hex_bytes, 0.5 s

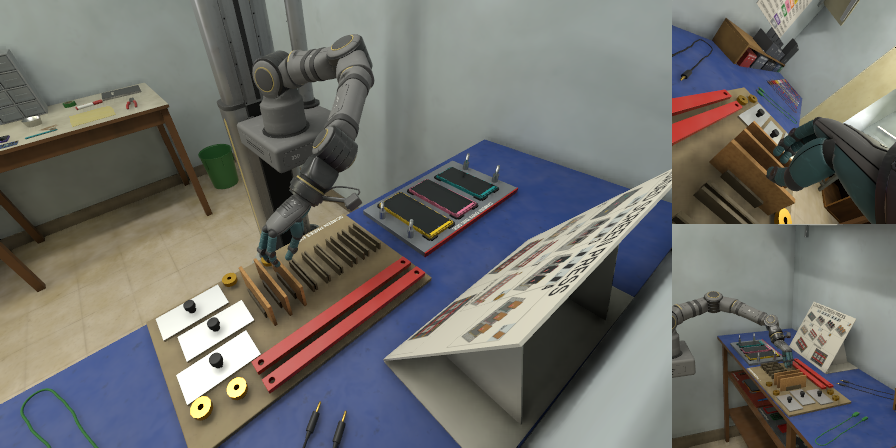R -135 414 404, -20 97 -16, -77 -25 -59, 14, tips 13 26 104, 20 53 105, 6 53 105. Base. Camera 1288, -6 64 76, 100 9 0

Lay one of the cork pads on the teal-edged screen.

7FA7969827E97EF7FAD21800800800800800800800800800800800800
